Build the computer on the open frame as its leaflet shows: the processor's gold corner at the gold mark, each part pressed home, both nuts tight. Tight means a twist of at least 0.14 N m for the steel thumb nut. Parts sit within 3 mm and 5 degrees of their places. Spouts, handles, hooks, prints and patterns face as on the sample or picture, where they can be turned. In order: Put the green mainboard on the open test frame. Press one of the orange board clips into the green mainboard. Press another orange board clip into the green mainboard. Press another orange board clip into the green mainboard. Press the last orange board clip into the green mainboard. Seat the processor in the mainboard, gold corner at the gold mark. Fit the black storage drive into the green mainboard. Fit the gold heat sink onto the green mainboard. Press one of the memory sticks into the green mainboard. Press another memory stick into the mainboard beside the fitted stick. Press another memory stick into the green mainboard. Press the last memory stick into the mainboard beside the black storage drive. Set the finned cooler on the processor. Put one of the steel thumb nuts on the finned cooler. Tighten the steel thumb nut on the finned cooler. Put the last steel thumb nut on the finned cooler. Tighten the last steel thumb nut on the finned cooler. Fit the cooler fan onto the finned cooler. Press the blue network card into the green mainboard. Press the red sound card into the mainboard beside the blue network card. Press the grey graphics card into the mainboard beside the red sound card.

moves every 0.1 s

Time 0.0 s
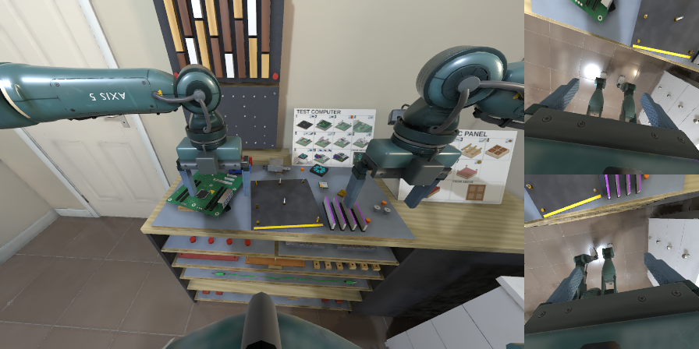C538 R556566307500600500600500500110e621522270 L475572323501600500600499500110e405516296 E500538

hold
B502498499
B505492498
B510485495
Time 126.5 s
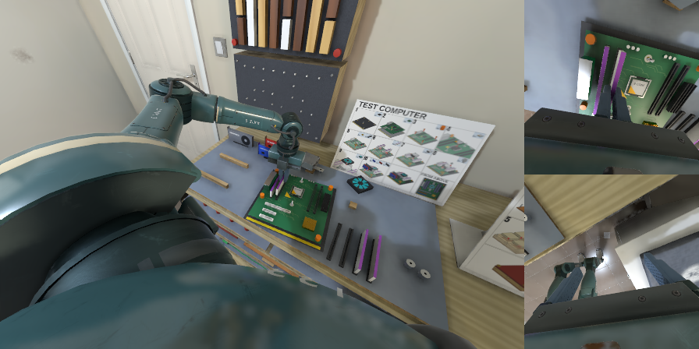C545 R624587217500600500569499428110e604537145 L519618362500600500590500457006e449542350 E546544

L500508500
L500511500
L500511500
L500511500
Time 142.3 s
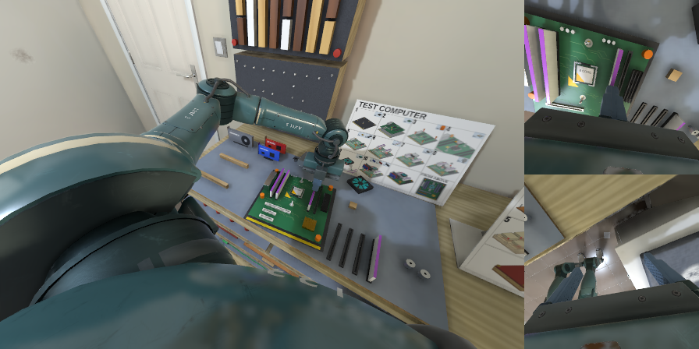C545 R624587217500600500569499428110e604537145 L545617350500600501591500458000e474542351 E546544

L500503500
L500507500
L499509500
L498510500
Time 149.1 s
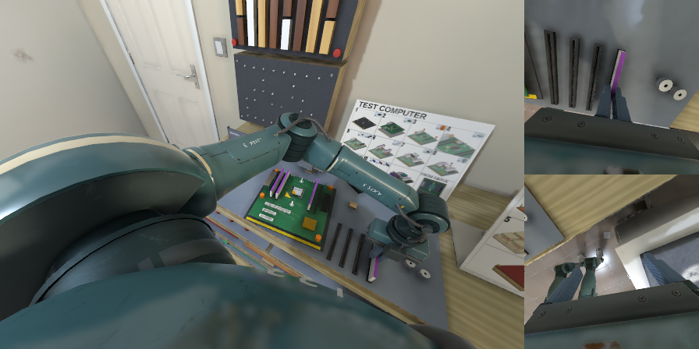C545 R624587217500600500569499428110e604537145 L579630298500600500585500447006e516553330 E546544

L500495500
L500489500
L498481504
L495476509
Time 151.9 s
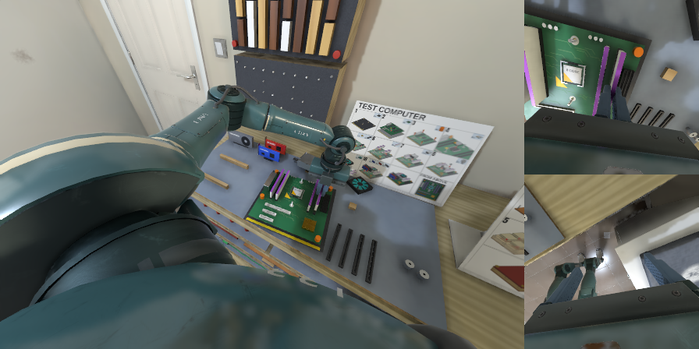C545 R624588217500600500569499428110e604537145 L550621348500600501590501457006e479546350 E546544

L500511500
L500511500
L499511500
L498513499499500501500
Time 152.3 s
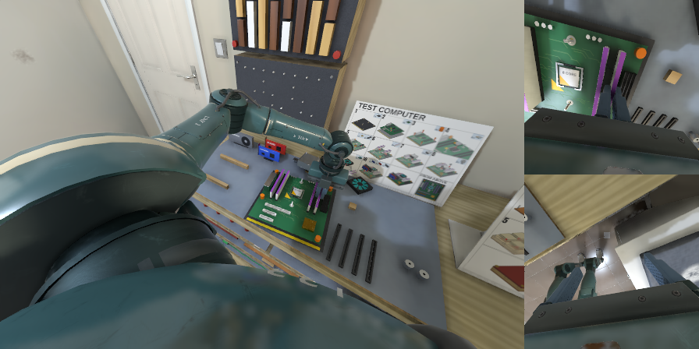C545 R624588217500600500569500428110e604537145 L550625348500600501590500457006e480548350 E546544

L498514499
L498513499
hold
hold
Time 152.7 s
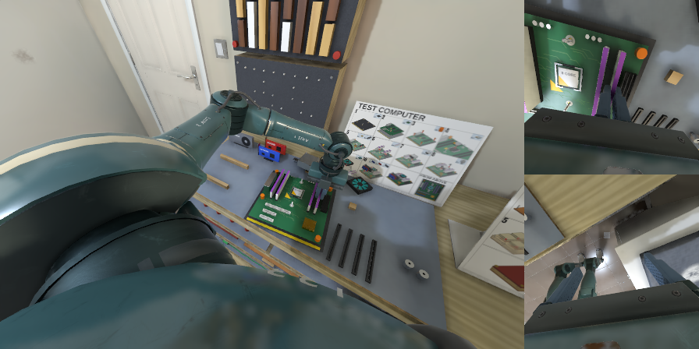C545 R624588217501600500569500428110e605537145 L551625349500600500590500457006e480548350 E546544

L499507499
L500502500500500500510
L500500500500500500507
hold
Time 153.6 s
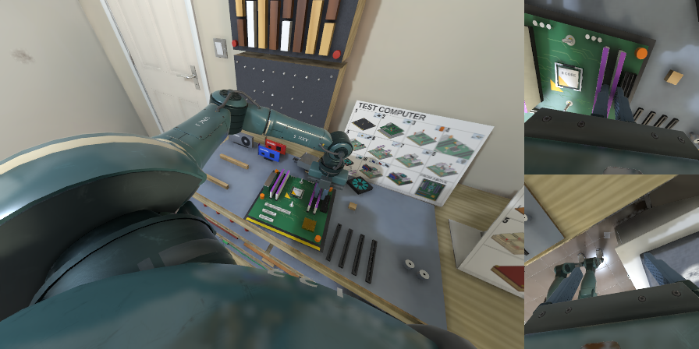C545 R624588217500600500569499428110e604537144 L550625348500600500590500457013e479548350 E546544

L500487500
L500485500
L500487500500499500500
L499492500
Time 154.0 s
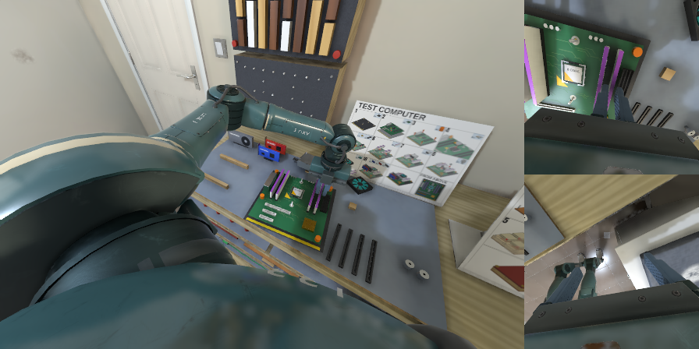C545 R624588217500600500569499428110e604537145 L550619348500600500591500458013e479545350 E546544

L499497500
L500499500
L501500500500500500487
hold
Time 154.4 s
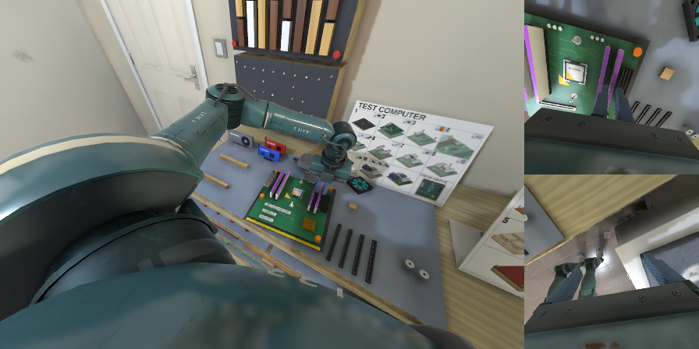C545 R624588217500600500569499428110e604537145 L550618348500600500591500458009e478545350 E546544

hold
hold
hold
L499503500
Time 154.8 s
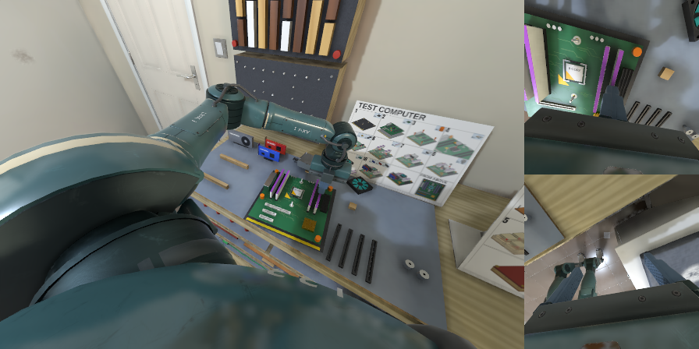C545 R624588217500600500569499428110e604537145 L550618348500600501591500458000e478545350 E546544

L499507499
L499509499
L499510500
L499510500
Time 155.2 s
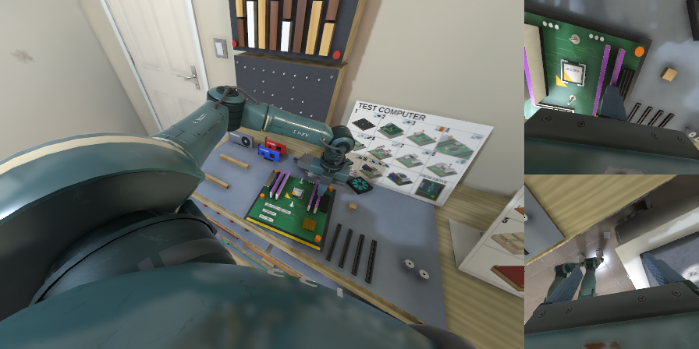C545 R624588217501600500569500428110e604537145 L550621348500600501591500458000e479546350 E546544

L498513500500500501500
hold
hold
L498516499499500501500
L497519499
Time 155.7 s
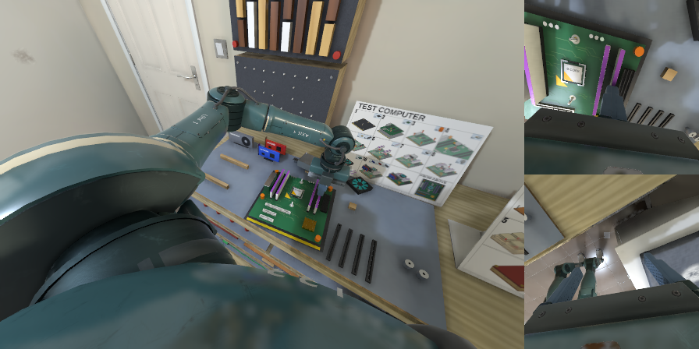C545 R624588217501600500569500428110e605537145 L550621348500600501591500458000e479546351 E546544

L497522499
L496525499499500502500
hold
hold
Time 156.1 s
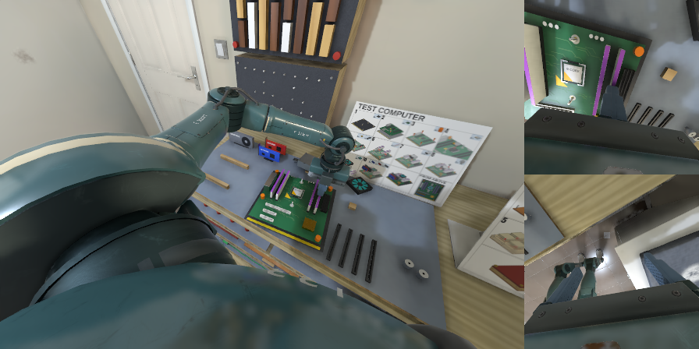C545 R624588217501600500569500428110e605537146 L550621349500600501591500458000e479547351 E546544

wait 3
L497521499
L497517499
L498508500499500501500
L500500500500500500500
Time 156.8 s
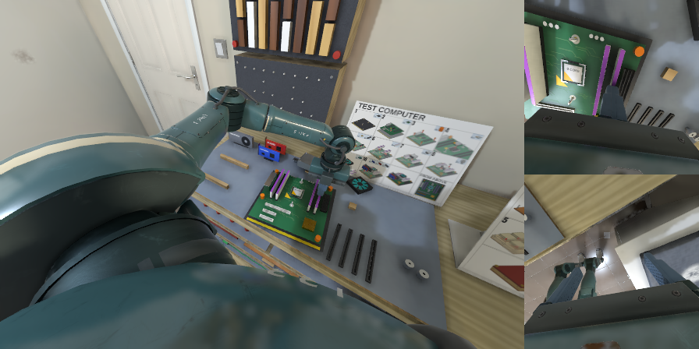C545 R624588217500600500569500428110e604537145 L550620348500600500591500458000e479546350 E546544

L500495500
L501491501
L501493500
hold
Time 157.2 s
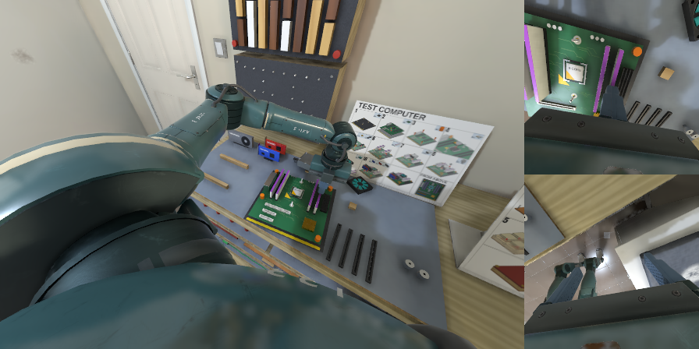C545 R624588217500600500569500428110e604537145 L550618348500600501591500458000e478545350 E546544

hold
hold
L500497500
L500493500
L500487501
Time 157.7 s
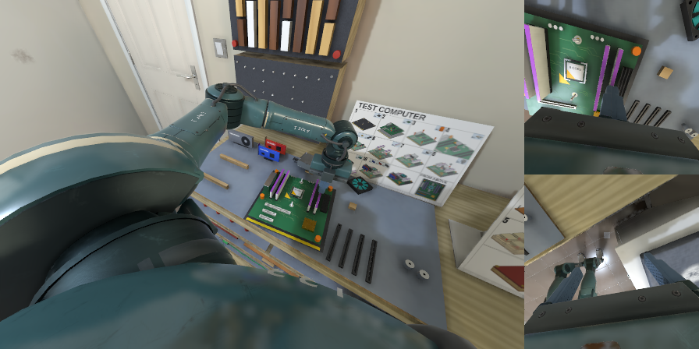C545 R624588217500600500569499428110e604537145 L550616348500600501591500458000e478544350 E546544

L500483500
L500485500
L500490500
L500495500
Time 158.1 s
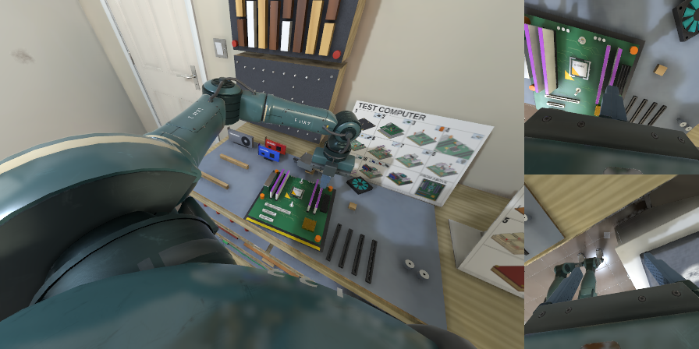C545 R624588217500600500569499428110e604537145 L550610348500600501591500458000e477542351 E546544

hold
hold
hold
B500500496
B500500484
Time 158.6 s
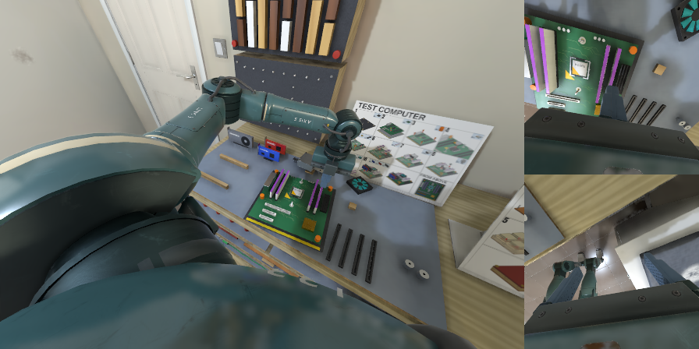C545 R624588217500600500569499428110e604537144 L550610348500600501591500458000e477542350 E546544

B500500468
B500500453
B500501441
B500501434
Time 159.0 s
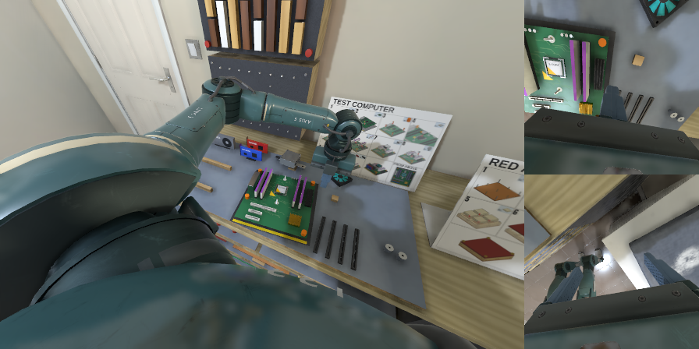C545 R624588217500600500569499428110e604537145 L550610348500600500591500458000e477542350 E546544

B500500432
B500500434
B500501441
B500501451
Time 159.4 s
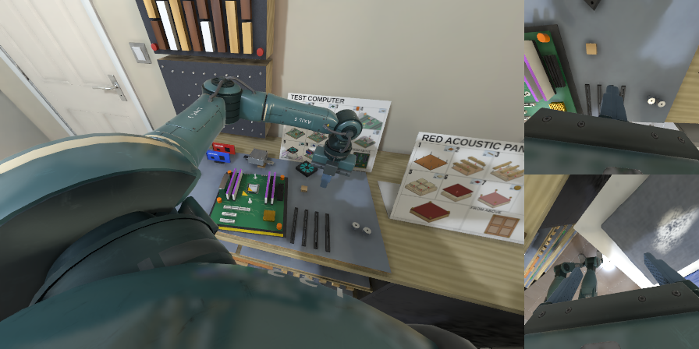C545 R624588217500600500569500428110e604537145 L550610348500600501591501458000e477542351 E546544

B500500465
B500500482
hold
hold
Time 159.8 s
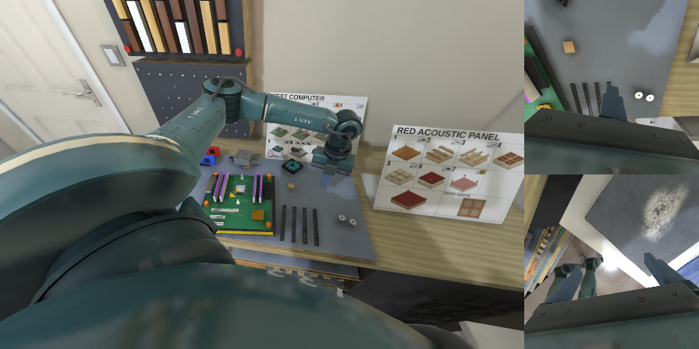C545 R624588217500600500569500428110e604537145 L550610348500600501591501458000e477542351 E546544

hold
hold
L500500500500500500540
L496500503500497500540
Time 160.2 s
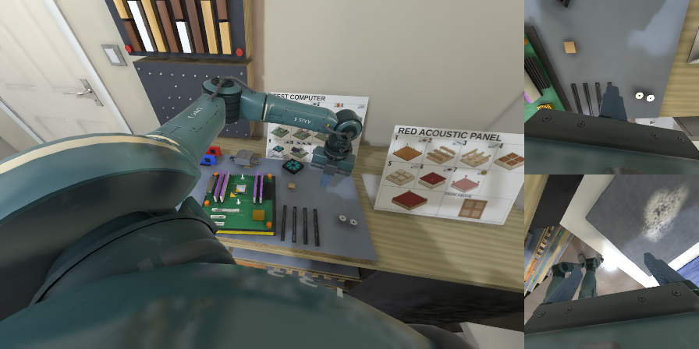C545 R624588217500600500569500428110e604537145 L550610348500600501591500458002e477542351 E546544

L492501507500494500540
L485502513500490500540
L479502517500486500540
L475502520500483500540
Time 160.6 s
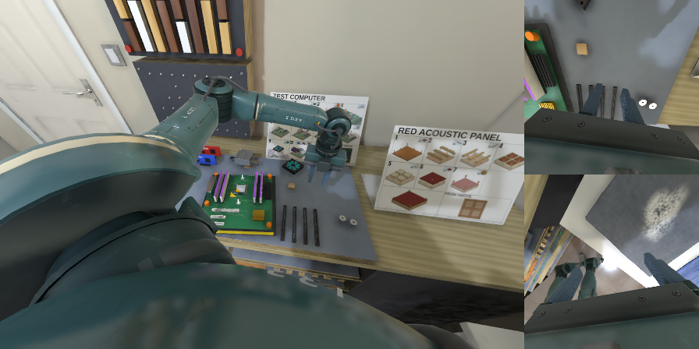C545 R624588217500600500569500428110e604537145 L544611353500600501596500472038e471542351 E546544

L474503521500482500540
L474503522500482500540
L474503522500481500536
L473502522500481500500
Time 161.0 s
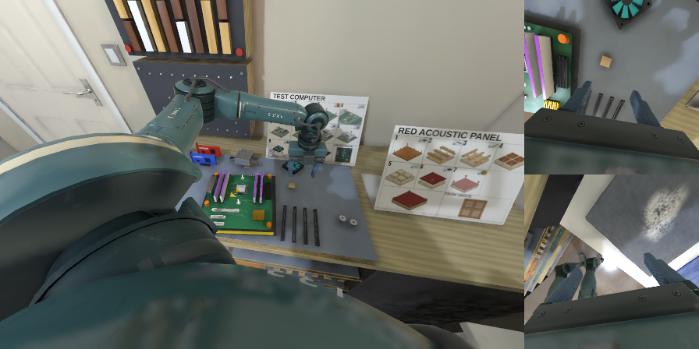C545 R624588217500600500569500428110e604537145 L533612362500600501600500499074e461542352 E546544

L473502522500482500500
L474502521500482500500
L474503521500482501500
L474503522500482501500
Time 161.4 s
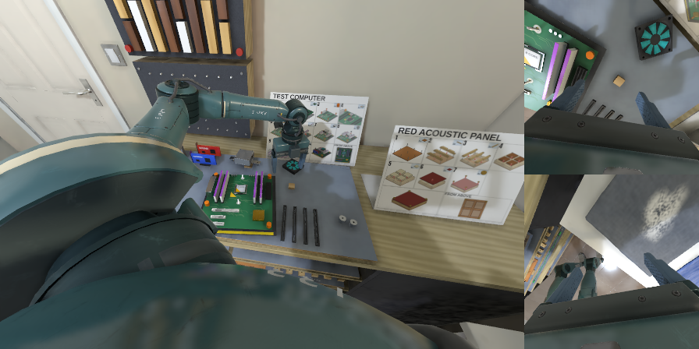C545 R624588217500600500569500428110e604537145 L521613371500600500597500526092e451543351 E546544

L473503522500481500500
L474502522500482500500
L474502522500482500500e486497497
L474502522500482500500
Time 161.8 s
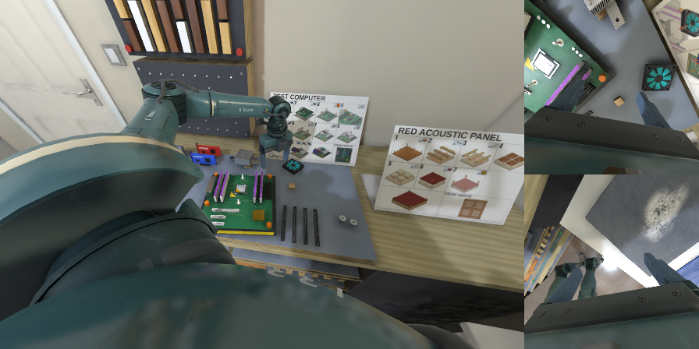C545 R624588217500600500569499428110e604537144 L510614381499600500586500552092e445543349 E546544

L474502522501482500500
L474503521501482500500
L474503521500482500500
L474502522500482500500
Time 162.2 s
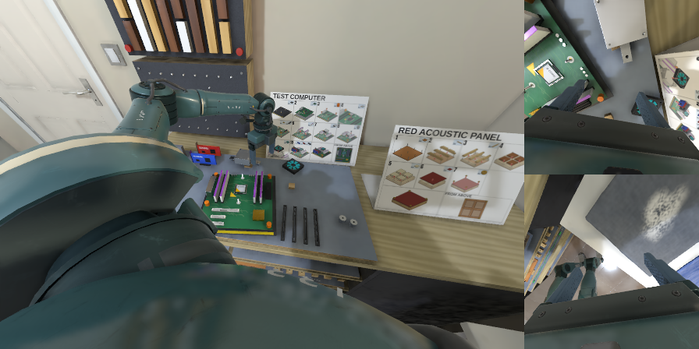C545 R624588217500600500569500428110e604537145 L498615390500600500568500573092e439543348 E546544

L474502522500481500500
L474503521500482500500
L474503521500482500500
L475502522500482500500
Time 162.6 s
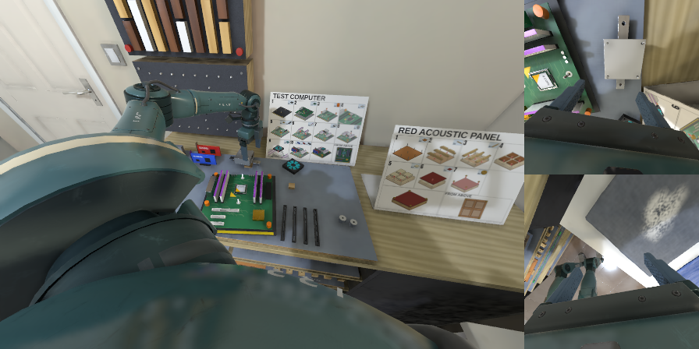C545 R624588217500600500569500428110e604537145 L486616400500600500545500589092e437543347 E546544

L477502520501484500500
L484502514501489500500
L489501509500493500500
L495500504500496501500
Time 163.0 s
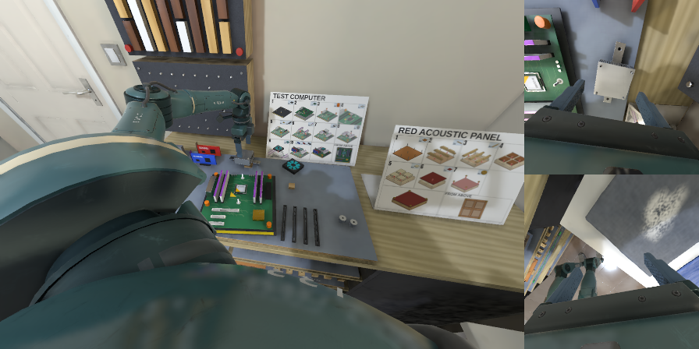C545 R624588217500600500569499428110e604537145 L479616406500600500528500596092e437544347 E546544

L499500501
hold
hold
hold
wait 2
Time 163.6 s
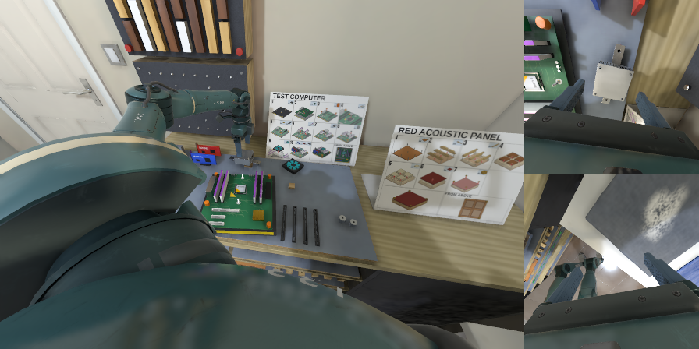C545 R624588217500600500569499428110e604537145 L478616406499600501527500596092e437544347 E546544

L500504501
L500509501
L500515500
L500519500
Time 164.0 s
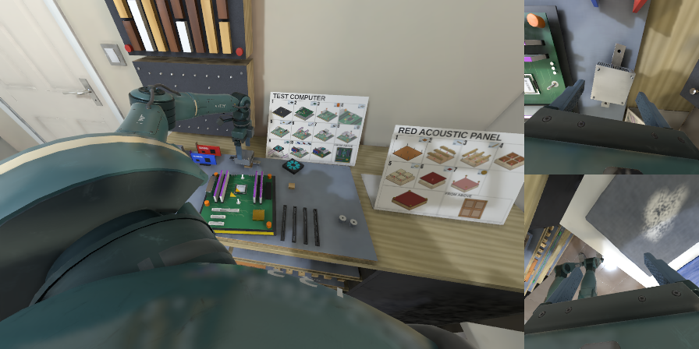C545 R624588217500600500569499428110e604537145 L478621407499600500527500596092e438545347 E546544

L500520501500501499500
L500518500
L500514500500500500500e505500501
L500511500e505499501
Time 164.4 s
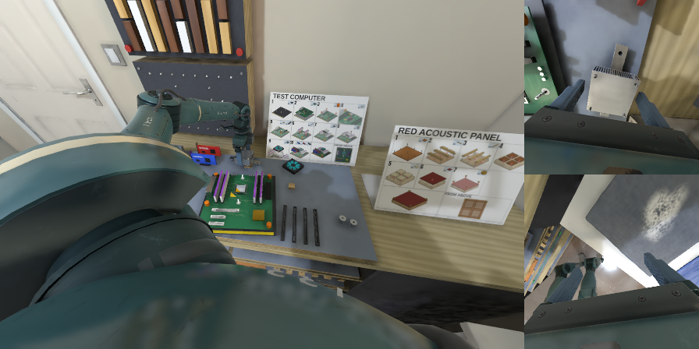C545 R624588217500600500569499428110e604537145 L478628407499600500528500596092e440548348 E546544

L501505500e503500501
Le500502500
hold
L499500500500500500460
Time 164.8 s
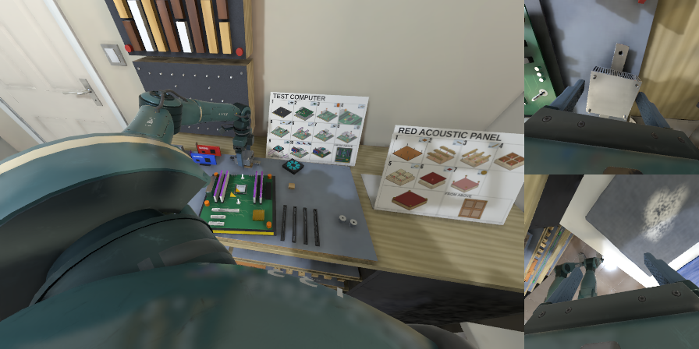C545 R624588217500600500569499428110e604537145 L478629407499600500528500596091e441548348 E546544

L500500500500500500460
L500500500500500500460
L500500500500500500460
L500500500500500500460
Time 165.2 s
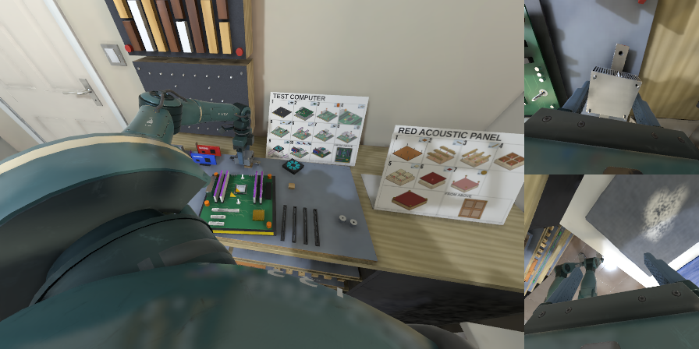C545 R624588217500600500569499428110e604537145 L478629407499600500528500596069e441548348 E546544

L500500500500500500490
L500500500500500500490
L500500500500500500490
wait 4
L500495500
L500488500
L500477497500503500500
L500469492500507500500
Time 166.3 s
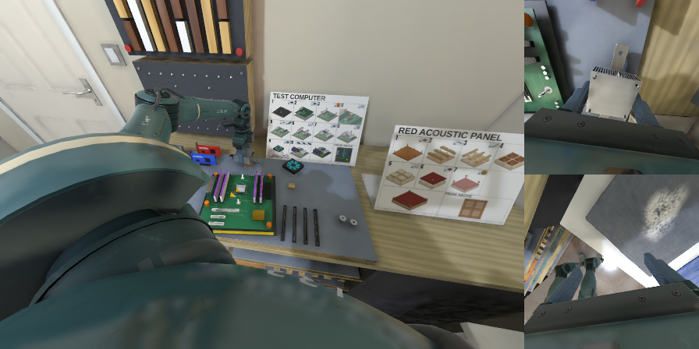C545 R624588217500600500569499428110e604537144 L478624406499600500529500596069e439546347 E546544

L500471485500512500500
L500478480500516500500
L499485479500517500500
L499487478500518500500
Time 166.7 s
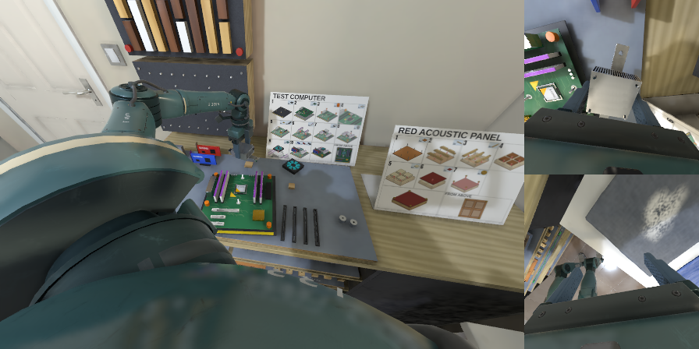C545 R624588217500600500569499428110e604537144 L478615399499600501549500587069e430542344 E546544

L500489477500518500500
L500491478500518500500
L500493478499518500500
L500495478499518500500
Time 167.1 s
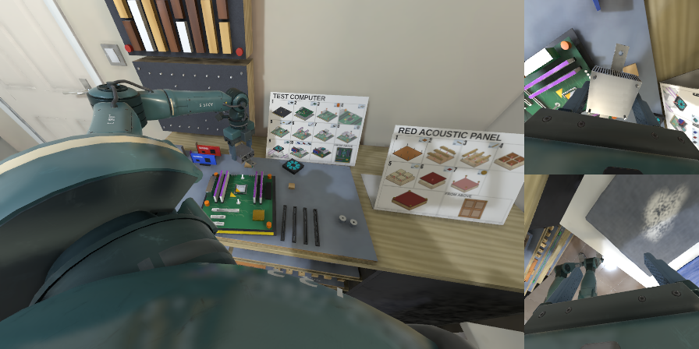C545 R624588217500600500569499428110e604537144 L478611389499600501571500570069e424542341 E546544

L500497478500518500500
L500498478500518500500
L500499478500518500500
L500499478500518500500
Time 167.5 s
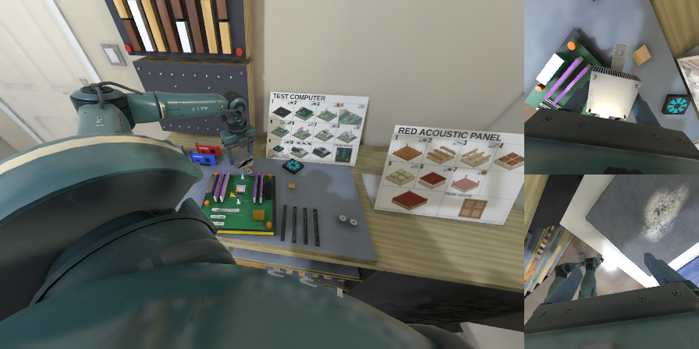C545 R624588217500600500569499428110e604537145 L478610379500600501587500548069e418541337 E546544

L500499478500518500500
L500500478499518500500
L500502477499518500500
L500505477500518500500
